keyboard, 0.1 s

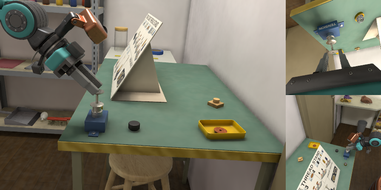R -106 223 608, 73 68 -4, 6 0 100, 33. Camera 335, 3 36 93, 100 -7 0

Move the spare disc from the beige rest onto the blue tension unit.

> x33
